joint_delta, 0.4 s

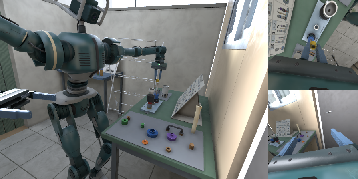R joints -2 125 -67 129 68 72 4, 320 -362 264, 82 57 -4, 57 -82 0, 110. L joints 107 96 -99 118 93 -97 -45, 325 443 220, 1 -2 -100, -92 -39 0, 21. Torso joints 404. Base. Camera 759 -516 458, -53 79 -31, 82 57 7

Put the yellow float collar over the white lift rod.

L492509503474489502464481 B500500500
